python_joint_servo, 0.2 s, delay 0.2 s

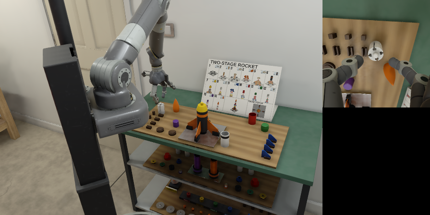R joints -36 56 26 97 -49 41 33, 376 466 117, 0 0 -100, 76 65 0, 52, tips 0 -39 176, 30 122 159, 0 37 178, -30 124 158. Torso joints 906. Base. Camera -65 -970 912, 26 83 -50, 94 -34 -9
arm.servo_j([-0.635, 0.983, 0.446, 1.701, -0.855, 0.712, 0.583])
arm.gripper.move(0.052)
arm.move_thumb(0.000, -0.039, 0.176)
arm.move_index(0.030, 0.122, 0.159)
arm.move_middle(0.000, 0.037, 0.178)
arm.move_ring(-0.030, 0.124, 0.158)
torso.move(0.906)
base.move(0.000, 0.000, 0.000)

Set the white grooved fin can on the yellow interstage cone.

arm.servo_j([-0.646, 1.021, 0.427, 1.686, -0.862, 0.676, 0.599])
arm.gripper.move(0.053)
arm.move_index(0.030, 0.125, 0.156)
arm.move_middle(0.000, 0.036, 0.178)
